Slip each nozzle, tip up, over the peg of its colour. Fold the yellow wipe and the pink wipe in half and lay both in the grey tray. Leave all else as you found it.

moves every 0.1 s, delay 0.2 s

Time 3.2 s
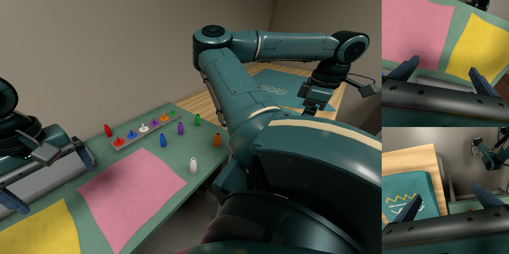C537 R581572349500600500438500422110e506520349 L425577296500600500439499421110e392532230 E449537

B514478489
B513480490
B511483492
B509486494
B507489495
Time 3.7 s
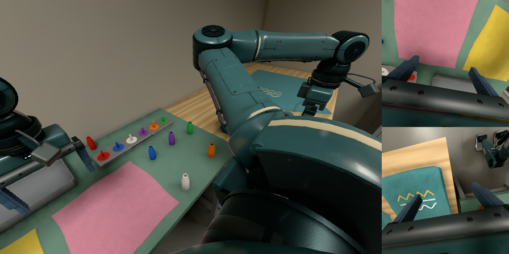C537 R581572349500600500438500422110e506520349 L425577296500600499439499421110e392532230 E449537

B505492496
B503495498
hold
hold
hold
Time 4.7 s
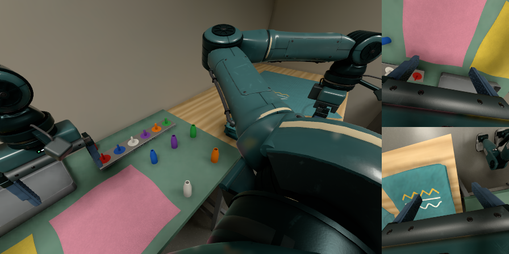C538 R595572338500600500429500430110e521519347 L433577305500600500429500429110e393532243 E456538

E614511
E595509
E563506
hold
hold
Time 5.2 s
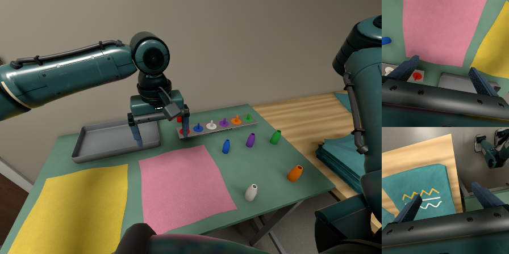C541 R637571271500600500403500477110e578518317 L482576326500600500403500476110e415531295 E487541

hold
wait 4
R500499499
R499497494498500500500
R499493487496500500500
R498489480494501500500e507508499
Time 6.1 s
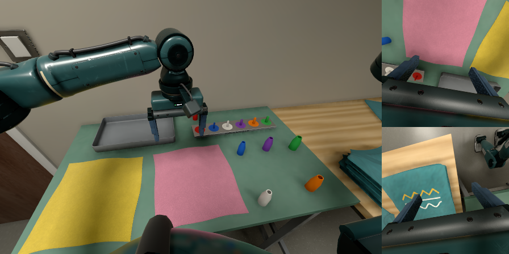C541 R639571264500600500402500482110e582518313 L486576327500600500402500480110e418531299 E490541

R496484473493501500500e510512499
R493479468491501500500e512514498
R489473464488502500500e512513497
R485467462487503500500e513513496
R480462462486504500500e516517494
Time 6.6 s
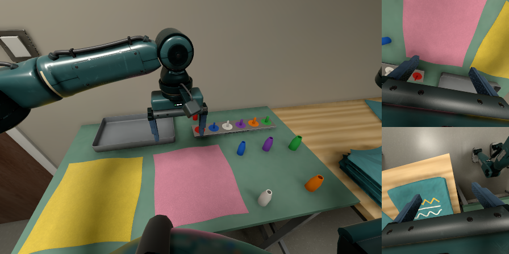C541 R636562251500599486401498484110e587524312 L486576327500600500402500480110e418531299 E490541

R474457465485505501500e517518493
R468453470484506501500e518518491
R463451477484507501500e520521489
R458450485484508500500e521520486
R454452495484509499500e520519485
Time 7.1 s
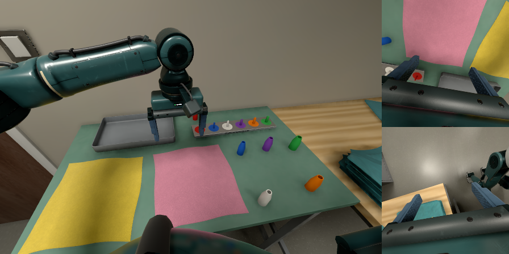C541 R622539232498591460400495494110e597534308 L486576327500600500402500480110e418531299 E490541

R453454504484508499500e519516483
R455456511483507500500e522513480
R459457514481505503500e524511475
R463456517479503507500e526506470
R467457521479502512500e525501468
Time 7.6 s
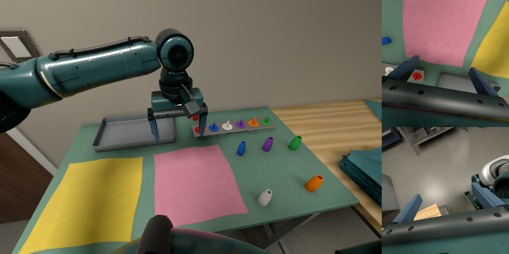C541 R598513233492574434400497509110e609542298 L486576327500600500402500480110e418531299 E490541

R469460528479504516500e524500466
R470466535480508517500e522498465
R473475540482511518500e520496465
R478483544485513518500e517496463
R483491546487516517500e513494464
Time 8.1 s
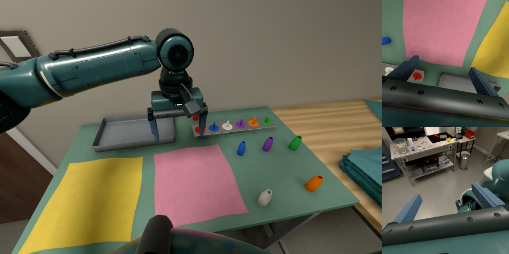C541 R580493248471539413405479522110e621541280 L486576327500600500402500481110e418531299 E490541

R489498546490517515500e511492465
R494504544493518514500e509491468
R499509541495518512500e508489469
R503513535496517509500e506490473
R506514530497516507500e504493476
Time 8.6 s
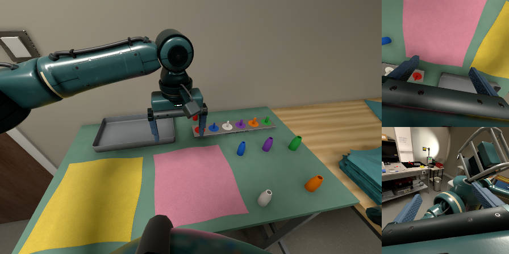C541 R573492272439509421425462554110e627537262 L486576327500600500402500480110e418531299 E490541

R507515525499515506500
R508515521499513504500
R507513516500510503500
R506511511500508502500
R505508507500505501500
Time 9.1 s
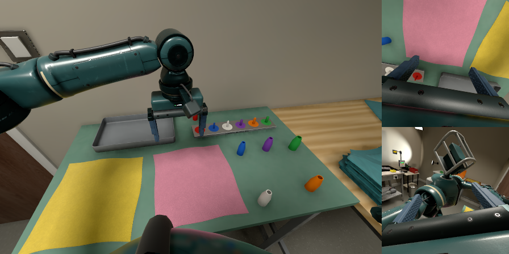C541 R577500287419497441448457573110e628533251 L486576327500600500402500480110e418531299 E490541

R503504503500503500500
hold
hold
hold
R499501501
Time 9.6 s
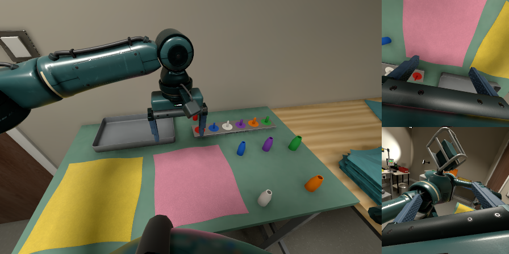C541 R579503289415496447454456577110e628532248 L486576327500600500402500480110e418531299 E490541

R497504502500500498500
R494510503501501495500
R490518504501502493500
R488526506502503490500
R486533508503504487500
R485540508504504484500e500502501
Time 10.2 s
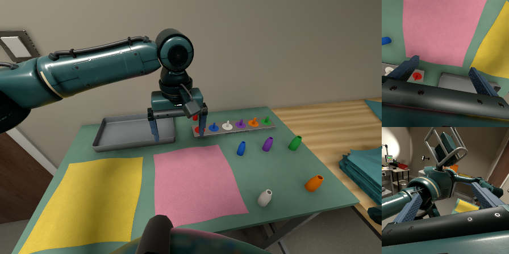C541 R575509291414503448452459577110e628532249 L486576327500600500402500480110e418531299 E490541

R486546508505503482500e500503502
R489552509507503480500e500502502
R492556508509502478500e500501501
R497558507511501477500e500502500
R502558508513499476500e500501500
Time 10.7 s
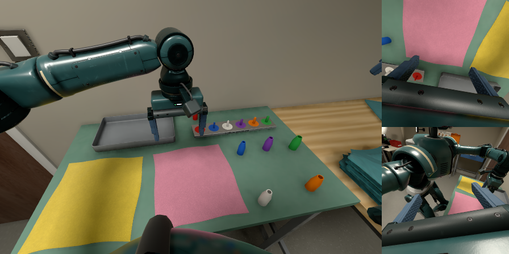C541 R568533295418537455444469577110e628533249 L486575327500600500402500481110e418531299 E490541

R506558508514497476500e500502501
R511556508515495476500e500501500
R515551509516494476500e500502500
R517544509516493477500e500501499
R518538510516491479500e500501499
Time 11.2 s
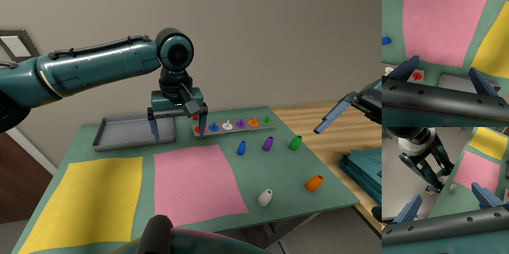C541 R571565299446578467428478566110e628534248 L486575327500600500402500481110e418531299 E490541

R518532511515490481500e500501500
R517526512514490483500e500503501
R515520512513491485500e500502500
R513515511512491487500e500502499
R510510509510493489500
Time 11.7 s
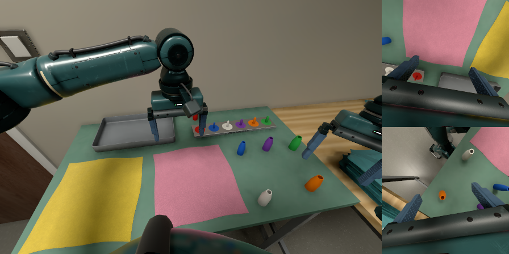C541 R580583305483598486412491547110e628535248 L486575327500600500402500481110e418531299 E490541

R508506507507494492500
R505504505505496495500
R503503503503497497500
hold
hold
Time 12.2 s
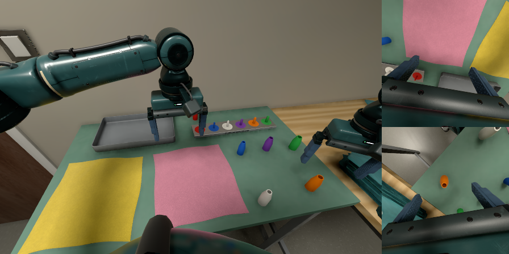C541 R585587309499600500406499535110e628535248 L486575327500600500402500480110e418531299 E490541

hold
R501513500500501500460
R501527500500501499460
R501536500500500499460
R501538500500500500460
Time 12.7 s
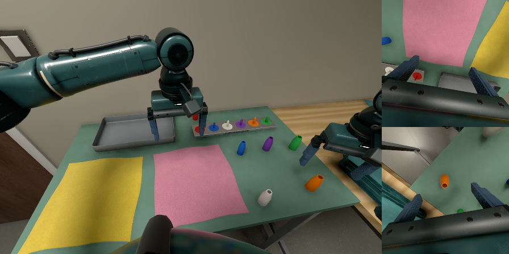C541 R585593309500600500406500535099e628535248 L486575327500600500402500480110e418531299 E490541

R501532500500500500460
R500524500500500500463
R500512500
R500504500
R500500500
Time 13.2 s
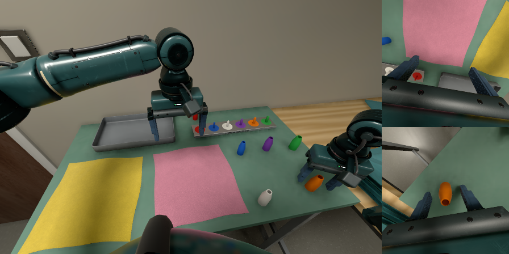C541 R585608309501600499406501535054e628535251 L486575327500600500402500481110e418531299 E490541

hold
R500499500500500500476
hold
R500500500
hold
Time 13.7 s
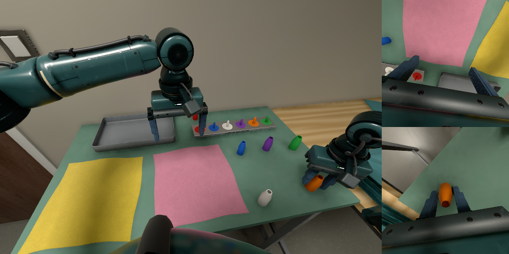C541 R585608309501600500406501535027e628535251 L486575327500600500402500480110e418531299 E490541

R500498500
R500485500
R500470501
R498459506
R495457515500499500500
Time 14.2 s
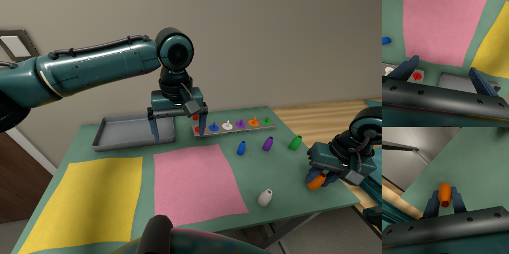C541 R585602310501600500406501535026e628534249 L486575327500600500402500480110e418531299 E490541

R491468529500496500500
R487482542500494500500
R485492549500493500500
R485498550500493500500e486515553
R485500549500494500500
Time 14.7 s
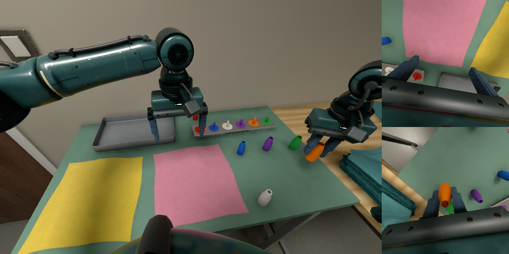C541 R580587327500600500404500527026e625541268 L486575327500600500402500480110e418531299 E490541

R485500551501494500500
R485501551501493500500
R485500550501493500500
R485500551501493500500
R485501551501494500500
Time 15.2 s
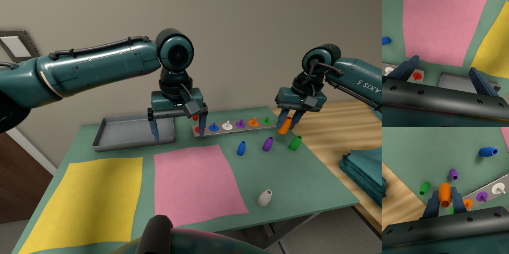C541 R571587354500600499401500515026e612547293 L486576327500600500402499480110e418531299 E490541

R485502549501494500500
R486503547501494500500
R491511535501495500500
R495517521
R499513510
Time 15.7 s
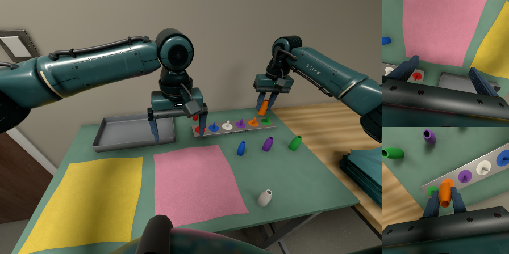C541 R564589379499600499400500504026e592548311 L486576327500600500402500480110e418531299 E490541

R500505503
R500500500501499500500
hold
R500500500500500500500
R500502500
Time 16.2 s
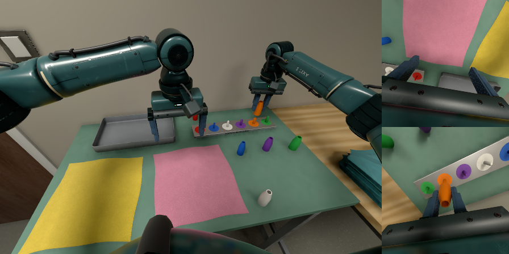C541 R563592381500600500400500503026e591549312 L486576327500600500402500481110e418531299 E490541

R501508500
R501514500
R501513501
R500511501
R500511500
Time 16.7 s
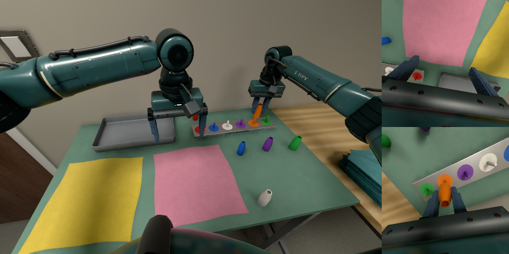C541 R563597382500600500400500503026e590550312 L486576327500600500402500480110e418531299 E490541

R500513500
R501516500
R501518500
R501511500
R501504500
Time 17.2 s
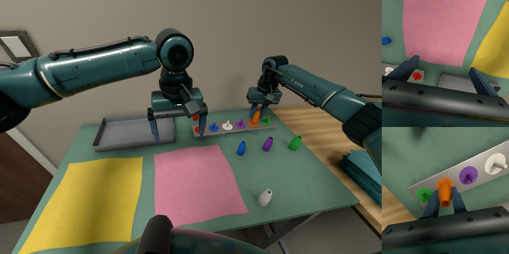C541 R563604382499600500400499503026e591553311 L486576327500600500402500480110e418531299 E490541

hold
hold
R501501500500500500518
hold
R500501500
hold
